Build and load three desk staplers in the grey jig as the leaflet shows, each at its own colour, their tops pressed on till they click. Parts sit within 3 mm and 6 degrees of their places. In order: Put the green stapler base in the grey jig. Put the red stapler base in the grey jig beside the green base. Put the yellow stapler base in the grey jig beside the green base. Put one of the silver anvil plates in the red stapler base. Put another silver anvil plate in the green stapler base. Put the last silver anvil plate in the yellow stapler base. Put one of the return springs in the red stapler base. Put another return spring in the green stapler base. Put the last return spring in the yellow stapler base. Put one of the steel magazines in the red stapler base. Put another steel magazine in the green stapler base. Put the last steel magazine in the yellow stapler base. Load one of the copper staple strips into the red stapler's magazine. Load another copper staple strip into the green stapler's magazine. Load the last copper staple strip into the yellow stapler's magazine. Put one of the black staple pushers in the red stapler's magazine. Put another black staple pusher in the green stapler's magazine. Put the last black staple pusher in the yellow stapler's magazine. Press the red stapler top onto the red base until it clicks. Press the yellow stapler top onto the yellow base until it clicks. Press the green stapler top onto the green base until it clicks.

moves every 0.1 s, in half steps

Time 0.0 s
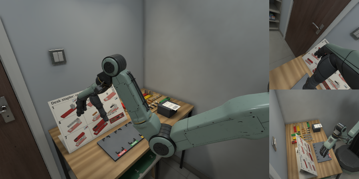C524 R454588377500600500406500534115t519487648i527625649m505626650r484626645e529601353

hold
hold
Ri501500500m501500500r500488501
Ri502500500m502500500r500451492
Ri503500500m502500500r502431465
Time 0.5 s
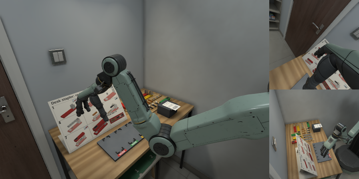C524 R454588377500600500406500534115t519487648i529625649m507626650r483588642e529601353

Rm502500500r503443438
Rr504475447
hold
Rr500500492
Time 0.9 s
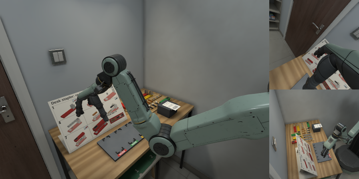C524 R454588377500600500406500534115t519487647i530625649m508626650r487548582e529601353

hold
B500500502
B500500508
B500500516
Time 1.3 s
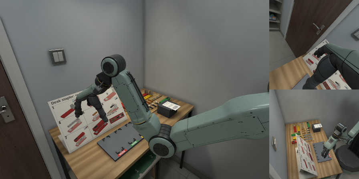C524 R453588375500600500406500534115t519487647i530625649m508626650r487548580e529601352

B500500525
R498500496 B500500532
B500500538
B500500545
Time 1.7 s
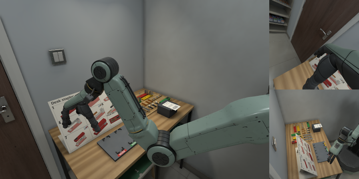C524 R448588356500600500403500523115t519487647i530625649m508626650r487548580e526601343

B500500551
R501500497 B500500555
B500500559
B500500562
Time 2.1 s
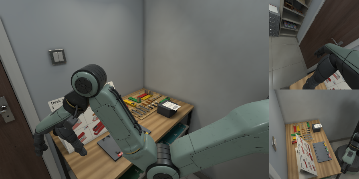C524 R444588329500600500400500508115t519487647i530625649m508626650r487548580e523601327

B500500565
B500500567
B500500567
B500500566
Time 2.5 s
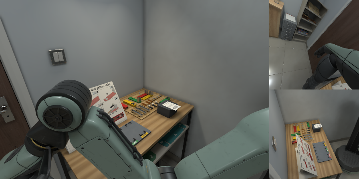C524 R445588293500600500401500488115t519487647i530625649m508626650r487548580e523601306

B500500564
B500500562
B500500558
B500500554
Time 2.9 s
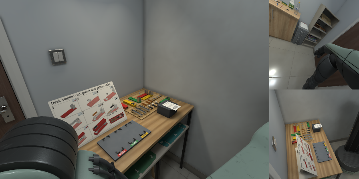C524 R453588256500600500405500467115t519487647i530625649m508626650r487548580e526601288

B500500549
B500500543
B500500537
R499500503 B500500530
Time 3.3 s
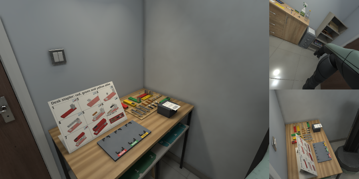C524 R462588238500600500410500457115t519487647i530625649m508626650r487548580e531601275

B500500522
B500500514
R499498503
B494500501
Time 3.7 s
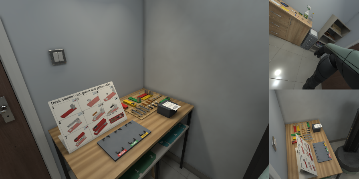C524 R465588230500600500412500453115t519487647i530625649m508626650r487548580e533601271

B482500499
R504498503 B468500500
B457500500
B452500500
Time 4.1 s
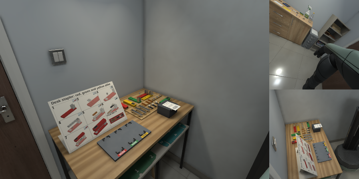C524 R479588238500600500412500453115t519487647i530625649m508626650r487548580e544601277

B453500499
B460500499
B471500500
B486500500
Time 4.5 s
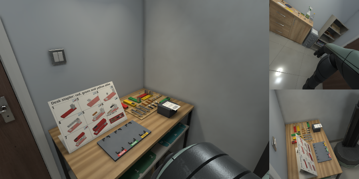C524 R493587246500600500412500453115t519487647i530625649m508626650r487548580e559601285

B497500498
B501500494
B501500488
B500500482
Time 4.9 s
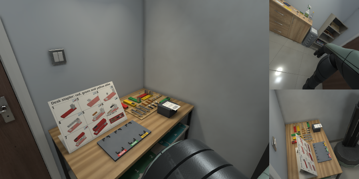C524 R490588249500600500411500455115t519487647i530625649m508626650r487548580e559601287

B500500476
R499500503 B500500471
B500500466
B500500461
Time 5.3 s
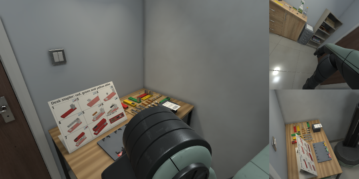C524 R484588262500600500407500462115t519487647i530625649m508626650r487548580e556601295

R501498502 B500500456
B500500452
B500500448
B500500444
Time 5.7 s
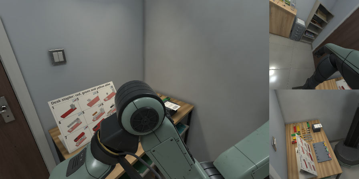C524 R476588287500600500403500476115t519487647i530625649m508626650r487548580e552601309

B500500441
B500500438
R501500502 B500500436
B500500434
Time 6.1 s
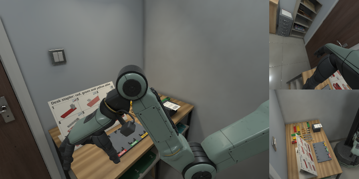C524 R471588320500600500400500494115t519487647i530625649m508626650r487548580e549601328

B500500432
B500500431
B500500431
B500500431
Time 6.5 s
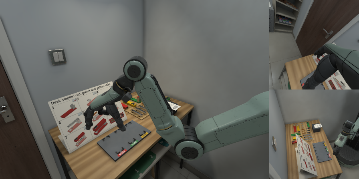C524 R473588363500600500402500518115t519487647i530625649m508626650r487548580e551601349

B500500431
B500500432
B500500433
B500500435
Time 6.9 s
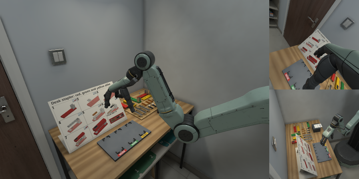C524 R484588398500600500408500538115t519487647i530625649m508626650r487548580e557601369

B500500438
B500500441
B500500444
B500500447
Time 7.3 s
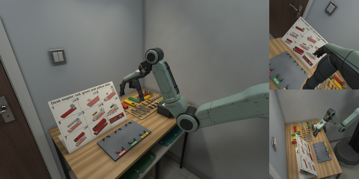C524 R496588424500600500415500552115t519487647i530625649m508626650r487548580e565601385

B500500451
B500500455
B500500460
R497500499 B500500465
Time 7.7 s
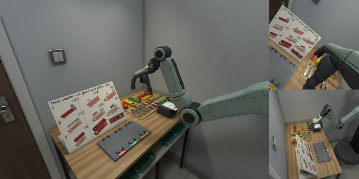C524 R512588446500600500424500565115t519487647i530625649m508626650r487548580e574601396

B500500470
R499498498 B500500475
B500500480
R499500498 B500500486
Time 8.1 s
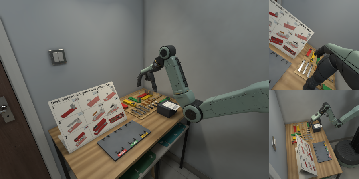C524 R520588455500600500428500570115t519487647i530625649m508626650r487548580e579601402

B500500492
hold
hold
hold
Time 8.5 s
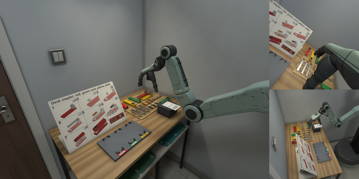C524 R522588456500600500429500571115t519487647i530625649m508626650r487548580e580601403

R500496500
R500488500e500490500
R500480500e502478499
R500470500e502470499
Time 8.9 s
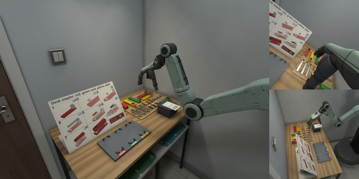C524 R522585456500600500429500571115t519487647i530625649m508626650r487548580e580599403

R502462499e500462500
R500454500e499456503
R500446500e496450505
R500452500e497454504
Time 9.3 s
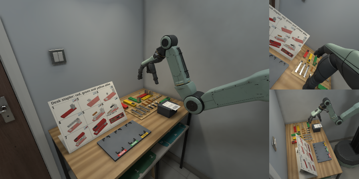C524 R522574456500600500429500571115t519487647i530625649m508626650r487548580e579589403

R501460502e501460502
R501462502e502462499
R500460500e500460500
R502462499e500462500
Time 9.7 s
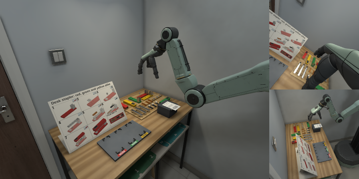C524 R522565456500600500429500571115t519487647i530625649m508626650r487548580e579580404

R502464499e502464499
R500460500e500460500
R500460500e500460500
R500462500e500462500
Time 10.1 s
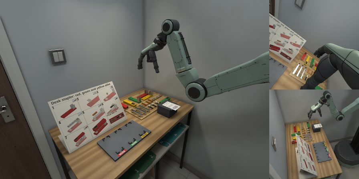C524 R522557456500600500429500571115t519487647i530625649m508626650r487548580e580572404

R500464500e502464499
R500460500e500460500
R500458500e500458500
R500458500e500458500
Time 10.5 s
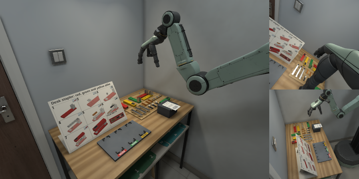C524 R522549457500600500429500571115t519487647i530625649m508626650r487548580e580563404

R500460500e500460500
R499460498e500462500
R499462498e500462500
R500462500e500462500
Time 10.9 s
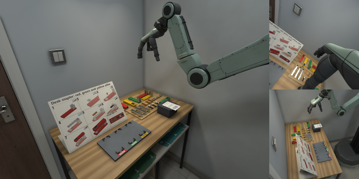C524 R522539456500600500429500571115t519487647i530625649m508626650r487548580e579554404

R500464500e502462499
R500460500e500460500
R500460500e500460500
R500466500e504464498
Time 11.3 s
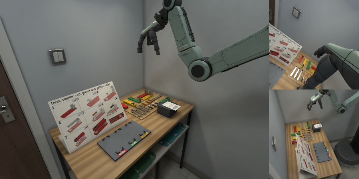C524 R522531456500600500429500571115t519487647i530625649m508626650r487548580e579545404

R500476500e506470494
R500486500
hold
R500498500
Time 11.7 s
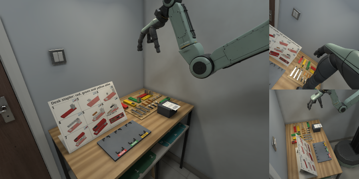C524 R522528456500600500429500571115t519487647i530625649m508626650r487548580e580542403

hold
hold
hold
R508518507500504500500t500502501i500495501m500498500
R516544517500510500500t500506501i500492501m500494500
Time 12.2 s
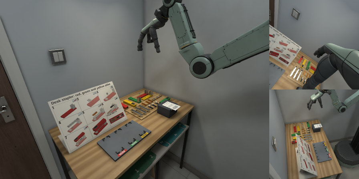C524 R522530457500600500430500571115t519487648i530623650m508625650r487548580e581542403

R522578525498524501500t500509501i500490500m500491500
R524604528499536503500t500511501i500490500m500490500
R528616528499544503500i500490500m500490500
R529614525499548503500t500506500i500490500m500490500
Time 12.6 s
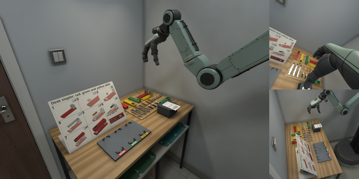C524 R527547462499600499446500584096t520497649i530611650m508615650r487548580e589554395

R528612523502552504500t500503498i500490500m500489500
R526612523502552504500t500503498i500490500m500489500
R526612523501552502500t500506500i500490500m500489500
R527610522501554502500t500509500i500489500m500490500
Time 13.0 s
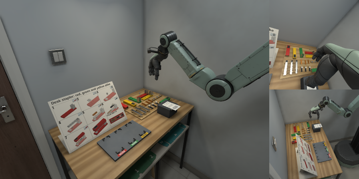C524 R533575468496600499486500599073t520505649i530596650m508599650r487548580e595562386

R527610522504554503500t500510500i500489500m500490500
R526610520504554503500t500511500i500495500m500489500
R528612519504552503500t500511500i500496500m500495500
R526612520504550503500t500511500m500496500
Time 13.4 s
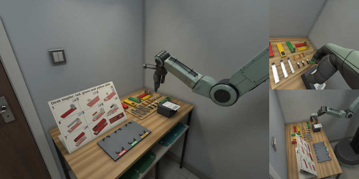C524 R539599473494600503526499596049t520518649i530586650m508586650r487548580e598565382

R525612518503548501500t500503499i500497499m500497499
R526610515503546501500t500499500i500499500m500499500
R523598513503538501500t500501500
R519580510503528501500t500505500
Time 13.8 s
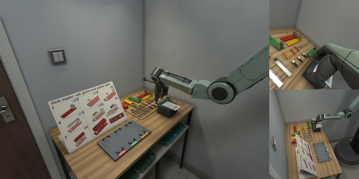C524 R545620476494600505554498584043t520522649i530584650m508585650r487548580e595563385

R513558507501518502500t500503500m500499500
R507538505501510502500t501520496i499490498m500490497r500501498
R503518501t500501500i500501500m501500500r500501500
Rt499498501i501503500m500503502r500500501
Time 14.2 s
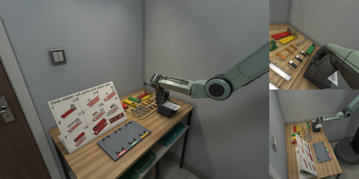C524 R547630478494600508564497577027t520534647i530579649m508581648r487549579e593561387

R497514495t499493502m500504503
Rm500504503
Rt500499500m500505503
Rm500505504 B505500500
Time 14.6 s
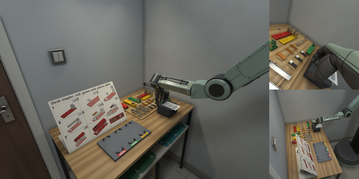C524 R547630478495600508564497577037t519527649i531584650m508583648r487548580e593561387

Rm500505504 B516500500
Rm500506504 B528500500
B538500500
Rm502507504 B546500500
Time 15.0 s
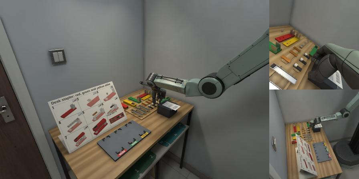C524 R542630483495600508564497577038t519527649i531584650m507585650r487548580e586561394

Rm501499499 B552500500
R500496500500500500500m500497498 B555500500
Rm500497498 B555500500
B553500500
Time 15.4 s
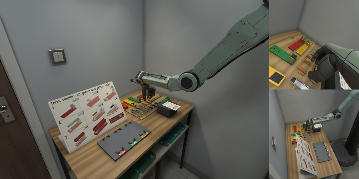C524 R522632502495600507564498577038t519527649i531584650m508586650r487548580e569561411

B549500500
B541500500
B531500500
B520500500
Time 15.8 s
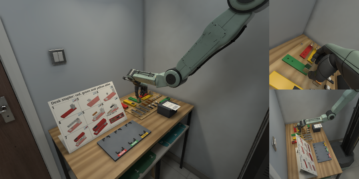C524 R509633515495600507564498577038t519527649i531584650m509585650r487548580e556561424

B509500500
hold
hold
hold
